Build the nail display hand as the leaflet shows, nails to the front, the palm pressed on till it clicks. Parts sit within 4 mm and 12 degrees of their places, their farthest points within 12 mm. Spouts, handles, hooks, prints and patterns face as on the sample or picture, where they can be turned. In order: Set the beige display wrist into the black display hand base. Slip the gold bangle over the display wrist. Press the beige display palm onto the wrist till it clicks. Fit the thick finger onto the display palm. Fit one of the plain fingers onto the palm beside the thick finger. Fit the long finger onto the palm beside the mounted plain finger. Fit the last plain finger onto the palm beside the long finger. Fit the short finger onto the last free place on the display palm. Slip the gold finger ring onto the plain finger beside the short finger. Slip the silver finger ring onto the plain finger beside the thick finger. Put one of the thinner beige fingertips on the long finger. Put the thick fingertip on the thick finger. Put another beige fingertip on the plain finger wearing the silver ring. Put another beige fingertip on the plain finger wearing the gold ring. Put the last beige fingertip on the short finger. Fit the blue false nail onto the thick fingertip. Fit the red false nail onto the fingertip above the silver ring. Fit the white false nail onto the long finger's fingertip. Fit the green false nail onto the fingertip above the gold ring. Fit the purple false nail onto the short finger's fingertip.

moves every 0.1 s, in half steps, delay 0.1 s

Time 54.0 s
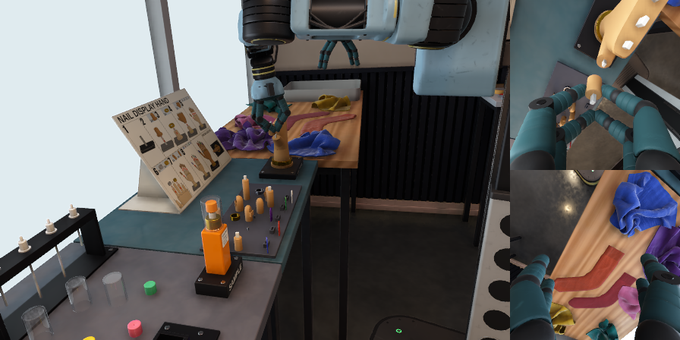C521 R576539613500600500404500472112t519434631i519566631m481566631r481434631e649499594 L510566507512599498597489522014t518513630i519483631m481495627r481505627e508497431

L508504516t500482491i499532481
Li499532481
Lt500481491i499532481m500521487r500479487
Li499533481m500522486r500478486
Lt501479490i499534480m500523485r500478485
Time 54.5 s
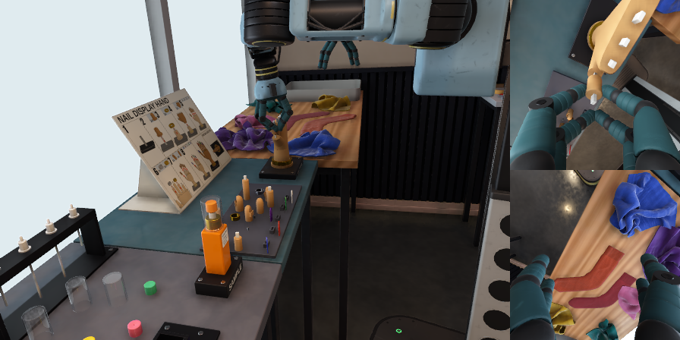C521 R576539613500600500404500472112t519434631i519566631m481566631r481434631e649499594 L512567510512599500597489519014t518514630i519484631m481495627r481505627e509498435

Li498533480
Lt500480490i498533480m500522485
L500498496i498533480
L500498494i498533480
Li498533479
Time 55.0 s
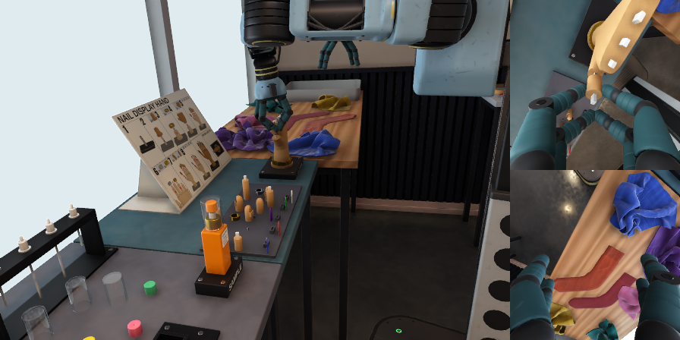C521 R576539613500600500404500472112t519434631i519566631m481566631r481434631e649499594 L512567510512599500597489520014t519514630i519484631m481495627r481505627e509498435

Li498534479
Lt500479490i498534479m500523485
Li498534479r500477485
L500500498i498534479
L500502498500502498500i498534479
L500506500500504496500i498534479
L500510500i498533480m500522485r500478485
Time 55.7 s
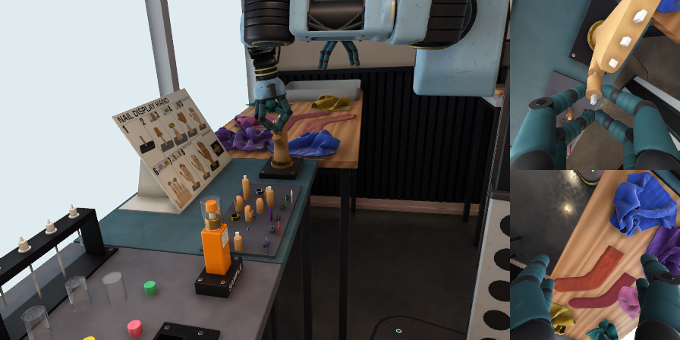C521 R576539613500600500404500472112t519434631i519566631m481566631r481434631e649499594 L511567510512599499597488519014t519514630i519484630m481495627r481505627e509498435

L500514502t500480490i498533480
L502516502i498533479
L504516502i498533479
L502512502t500479490i498534479m500523485r500477485
Lt500478489i498534479m500524484r500476484
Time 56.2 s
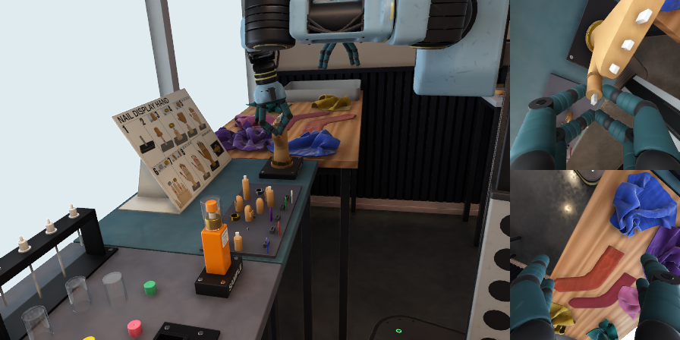C521 R576539613500600500404500472112t519434631i519566631m481566631r481434631e649499594 L512570511513599499598487518014t518514630i519484630m481495627r481505627e509500436

Li498535478m500524483
Li498535478
Lt501478489i498535478
Li498535478
L502504498i498535478
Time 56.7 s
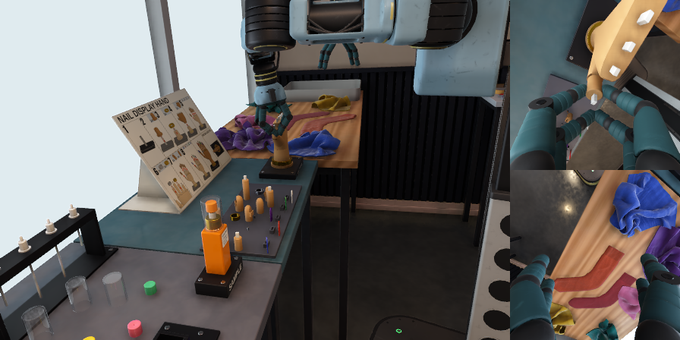C521 R576539613500600500404500472112t519434631i519566631m481566631r481434631e649499594 L512571511513599499598487518014t518514630i519484630m481495627r481505627e509500437

L502508500i498535478
L502512502t500478489i498535478
L502512502i498535478
L502510502500502500500i498535478
Lt500478489i498536477m500525483r500475483
